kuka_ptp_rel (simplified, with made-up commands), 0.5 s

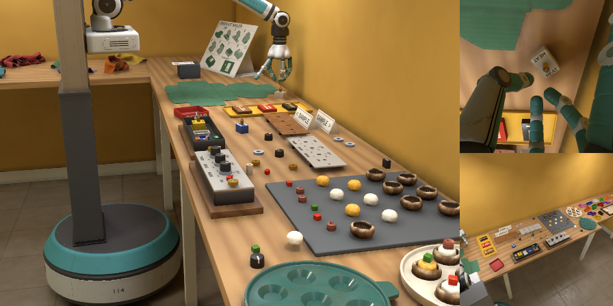R joints 6 68 53 0 60 49, 765 -78 91, -2 0 -100, 58 -82 -1, 22, tips 0 -19 146, 112 -37 130, 11 15 146, -11 15 146, -113 -36 129. Torso joints 771. Base. Camera -40 -2222 528, 25 91 -32, 96 -26 -1

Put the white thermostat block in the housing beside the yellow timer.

PTP_REL {A1 -1.09, A2 3.99, A3 -6.06, A4 -0.12, A5 1.78, A6 -2.43}
GRIP(21.8)
